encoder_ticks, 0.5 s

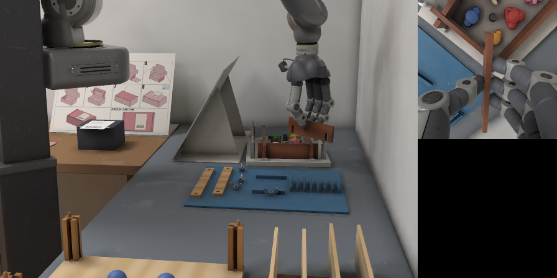R joints 33 51 27 93 -44 48 -5, 647 -146 131, 4 0 -100, 100 1 4, 3, tips 0 -14 176, 30 12 178, 0 12 178, -30 12 178. Torso joints 865. Base. Camera -450 -1319 453, 54 81 -23, 83 -55 -1
2426,2627,2351,3103,1551,2598,1987,3,0,-14,176,30,12,178,0,12,178,-30,12,178,865,0,0,2048

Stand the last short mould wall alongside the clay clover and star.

2320,2691,2422,3006,1484,2674,1774,0,0,3,168,30,3,175,0,5,175,-30,3,175,865,0,0,2048
